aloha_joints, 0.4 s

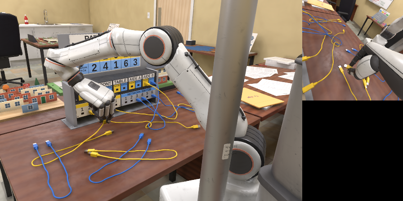R joints -47 37 71 -69 135 119, 501 324 90, 17 -10 -98, -47 -88 1, 0, tips 21 50 176, 23 78 178, 9 64 89, -14 61 79, -31 59 72. Torso joints 330. Base. Camera -389 388 508, 90 -26 -36, -27 -96 2
[-0.823, 0.649, 1.231, -1.209, 2.363, 2.069, 0.00, 0.021, 0.050, 0.176, 0.023, 0.078, 0.178, 0.009, 0.064, 0.089, -0.014, 0.061, 0.079, -0.031, 0.059, 0.072, 0.330, 0.000, 0.000, 0.000]

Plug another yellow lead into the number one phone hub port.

[-0.880, 0.553, 1.354, -1.215, 2.128, 1.960, 0.00, 0.027, 0.087, 0.160, 0.031, 0.040, 0.159, 0.009, 0.063, 0.088, -0.014, 0.061, 0.078, -0.030, 0.059, 0.072, 0.330, 0.000, 0.000, 0.000]
